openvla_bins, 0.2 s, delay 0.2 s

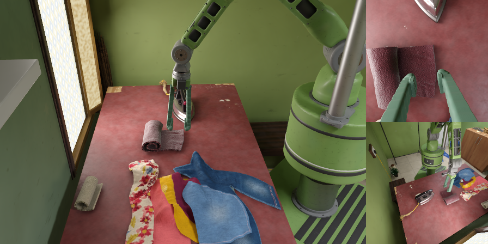R -18 11 1422, -5 84 53, 100 3 5, 46. Camera 1638, -1 -84 -54

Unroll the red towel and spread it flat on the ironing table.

130 141 136 128 128 130 85
